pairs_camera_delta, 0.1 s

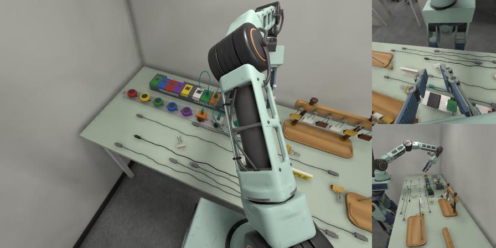R 273 -76 592, 2 99 17, -100 3 -2, 35. Base. Camera 725, 0 -58 -82

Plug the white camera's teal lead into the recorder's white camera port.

position x=+10 y=+12 z=+7 rotation rx=-6.0 ry=-3.2 rz=-6.3 | base forward=+0 left=+0 turn_left=+0.0
